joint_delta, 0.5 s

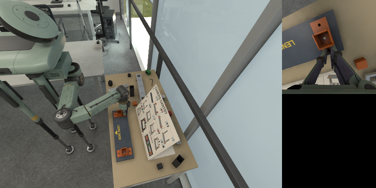R joints 92 95 -85 122 97 -91 47, 575 -207 39, 0 0 -100, 29 96 0, 9. Torso joints 621. Base. Camera 587 -794 939, 12 64 -76, 99 -14 4

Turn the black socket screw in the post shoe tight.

R500508497499503503679514 T499 B500500500
